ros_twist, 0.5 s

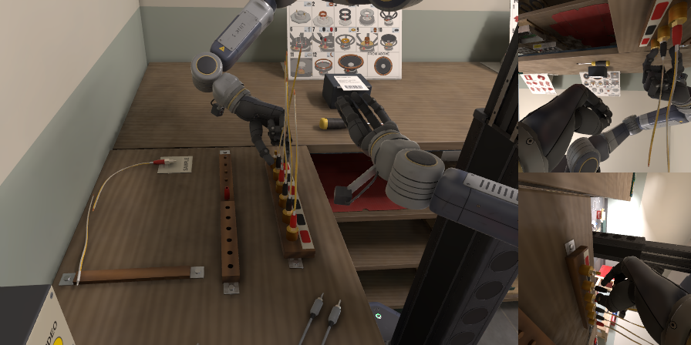R 311 -137 66, -12 78 -61, -99 -15 0, 8, tips 15 31 124, 15 63 126, 7 45 67, -10 42 59, -22 40 53. L 198 -106 196, 34 -82 46, 48 57 66, 0, tips 15 -41 123, 22 -51 126, 4 -50 125, -12 -51 122, -27 -53 109. Base. Camera 466 543 493, -14 -82 -56, -99 15 3

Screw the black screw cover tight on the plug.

right_twist: {linear: {x: 0.006, y: 0.008, z: 0.001}, angular: {x: -0.01, y: -0.01, z: 1.90}}
right_gripper: {position: 0.008}
right_thumb: {thumb_x: 0.000, thumb_y: 0.000, thumb_z: 0.000}
right_index: {index_x: 0.000, index_y: 0.000, index_z: 0.000}
right_middle: {middle_x: -0.002, middle_y: -0.002, middle_z: 0.008}
right_ring: {ring_x: 0.000, ring_y: -0.001, ring_z: 0.008}
right_little: {little_x: 0.001, little_y: -0.002, little_z: 0.004}
left_twist: {linear: {x: 0.000, y: 0.001, z: 0.000}, angular: {x: 0.00, y: 0.00, z: 0.00}}
left_gripper: {position: 0.000}
left_thumb: {thumb_x: 0.000, thumb_y: 0.000, thumb_z: 0.000}
left_index: {index_x: 0.000, index_y: 0.000, index_z: 0.000}
left_middle: {middle_x: 0.000, middle_y: 0.000, middle_z: 0.000}
left_ring: {ring_x: 0.000, ring_y: 0.000, ring_z: 0.000}
left_little: {little_x: 0.000, little_y: 0.000, little_z: 0.000}
cmd_vel: {linear: {x: 0.000, y: 0.000}, angular: {z: 0.000}}
